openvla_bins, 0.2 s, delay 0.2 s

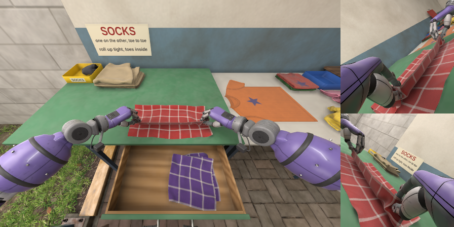R 160 39 534, -35 29 89, -58 -81 4, 0, tips 17 48 122, 22 56 126, 4 53 124, -13 49 122. L -158 37 536, 36 29 89, -59 81 -3, 0, tips 15 -46 122, 22 -55 126, 3 -49 124, -12 -47 122. Base. Head 0 48. Camera 1283, 0 -67 -74

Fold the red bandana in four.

127 137 126 128 128 128 0 128 128 128 128 128 128 128 128 128 128 128 128 127 136 125 128 128 128 0 128 128 128 128 128 128 128 128 128 128 128 128 128 128 128 128 128
